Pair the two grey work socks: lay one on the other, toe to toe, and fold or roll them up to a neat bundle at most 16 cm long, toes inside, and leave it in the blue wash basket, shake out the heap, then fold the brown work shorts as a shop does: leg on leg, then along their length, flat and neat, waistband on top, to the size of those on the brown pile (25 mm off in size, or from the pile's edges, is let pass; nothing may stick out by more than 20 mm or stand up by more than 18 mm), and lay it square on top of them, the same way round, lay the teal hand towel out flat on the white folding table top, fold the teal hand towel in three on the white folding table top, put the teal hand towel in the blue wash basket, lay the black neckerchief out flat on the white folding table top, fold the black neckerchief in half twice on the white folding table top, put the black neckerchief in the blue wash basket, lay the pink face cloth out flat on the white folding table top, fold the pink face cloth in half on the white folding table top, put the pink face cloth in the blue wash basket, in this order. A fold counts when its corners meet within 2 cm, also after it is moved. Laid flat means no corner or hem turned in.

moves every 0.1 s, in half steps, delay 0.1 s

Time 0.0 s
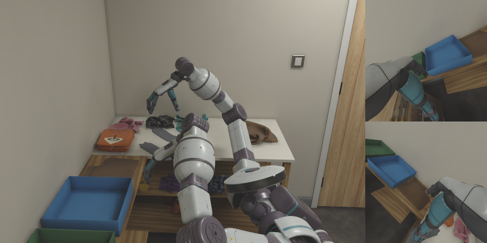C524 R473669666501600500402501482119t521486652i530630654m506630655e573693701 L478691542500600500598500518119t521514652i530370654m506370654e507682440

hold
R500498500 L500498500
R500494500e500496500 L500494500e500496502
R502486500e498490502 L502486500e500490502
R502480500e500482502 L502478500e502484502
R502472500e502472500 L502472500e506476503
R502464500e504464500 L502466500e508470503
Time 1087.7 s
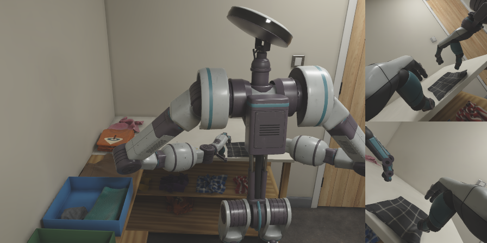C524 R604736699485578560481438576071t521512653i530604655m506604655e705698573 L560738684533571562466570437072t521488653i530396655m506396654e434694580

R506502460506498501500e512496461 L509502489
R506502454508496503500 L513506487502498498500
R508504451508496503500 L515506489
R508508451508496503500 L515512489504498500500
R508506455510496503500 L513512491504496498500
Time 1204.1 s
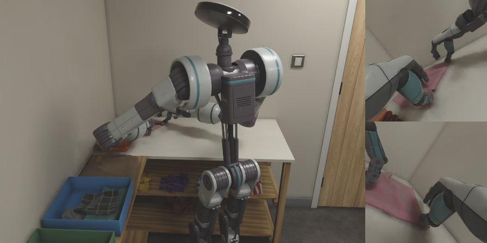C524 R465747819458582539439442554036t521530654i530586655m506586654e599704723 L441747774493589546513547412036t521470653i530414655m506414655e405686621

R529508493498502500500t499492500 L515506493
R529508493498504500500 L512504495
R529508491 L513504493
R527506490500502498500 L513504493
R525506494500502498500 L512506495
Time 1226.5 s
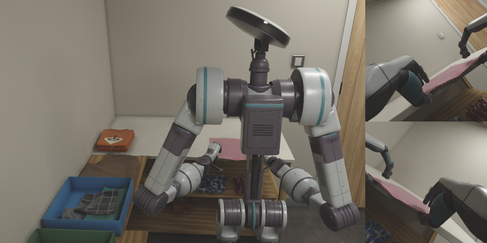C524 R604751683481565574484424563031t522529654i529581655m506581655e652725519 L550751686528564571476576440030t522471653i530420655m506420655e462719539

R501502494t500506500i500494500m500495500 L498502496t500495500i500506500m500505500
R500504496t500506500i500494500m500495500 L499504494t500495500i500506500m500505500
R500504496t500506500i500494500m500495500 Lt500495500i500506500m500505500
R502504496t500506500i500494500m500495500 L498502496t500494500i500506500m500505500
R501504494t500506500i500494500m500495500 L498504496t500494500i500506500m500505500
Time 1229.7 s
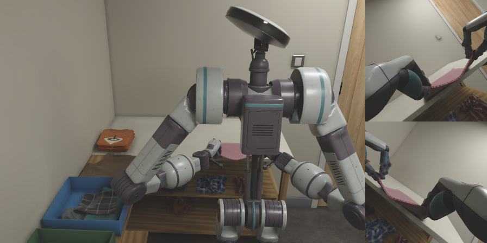C524 R603737665481572566480431569000t522547654i530565656m505559653e676712511 L548737669528572563471569434000t522455654i530438655m508436656e435701544

R496464457486498497500e575458513 L498464460487504507500e445450535
R498468460486496495500e567462514 L498470460487504507500e453454530
R497472464488496497500e553468513 L497474464488504505500e464460525
R498480474490498497500 L498480472490502503500e472472518
R498488482494498497500 L500486480e483480513
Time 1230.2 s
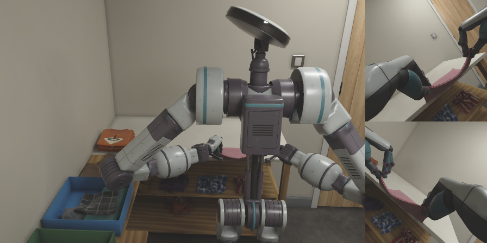C524 R602729654482580557476440576000t522547654i530565656m505559653e691703514 L547729658526580554466560428000t522455654i530438655m508436656e424691551

R499494490 L501492490498500502500t503465485e491490507
L500496498e498496504
R500500500498500500500 Le500500502
hold
hold
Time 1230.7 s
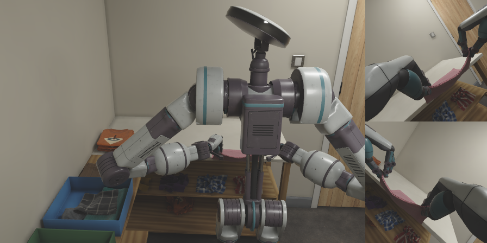C524 R602727653482581555475442577000t522547654i530565656m505559653e693702515 L547728656525581553465559427000t522455654i530438655m508436656e423690552

hold
hold
hold
R502498502
hold
hold
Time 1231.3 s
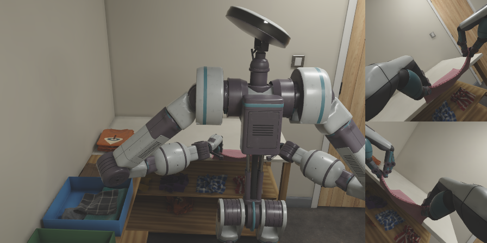C524 R602727653482581555475442577000t522547654i530565656m505559653e694702515 L547728656525581553465559427000t522455654i530438655m508436656e423690552

hold
hold
R498504496 L500502496498500500500
R499508490498500500500 L499506492496500502500
R497512484494500499500 L499510486494500503500
R498512480492500497500 L500512482492500503500
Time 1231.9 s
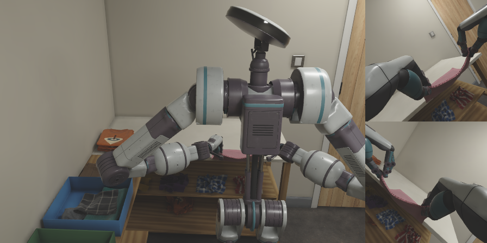C524 R602728651482582554475443578000t522547654i530565656m505559653e694701514 L547729655525582551465557426000t522455654i530438655m508436656e423689552

R498516478490500497500 L498516478492500505500
R496520474490500497500 L496518474490502505500
R497522472488500497500 L498518472490502505500
R497520472488500495500 L498518472490500505500
R498518476490500495500 L500518476490500505500
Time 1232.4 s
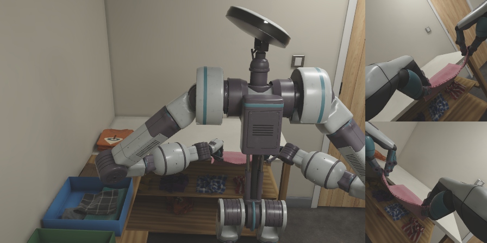C524 R602734644485587546473451583000t522546654i530564655m505559653e695699513 L547734648521587544462549422000t522455654i530438655m508436656e421687552

R498516478492500497500 L500514480490500503500
R497512484494500499500 L499510484494500503500
R497508488494500499500 L499508488496500504500
hold
R500502498
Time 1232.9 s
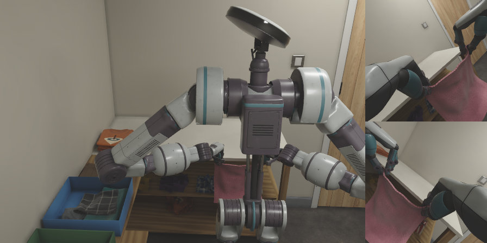C524 R601736640486590542473456586000t522546654i530564655m505559653e696698512 L546736644519590539461544419000t522454654i530438655m508436656e421687552

L500500500
hold
hold
hold
hold
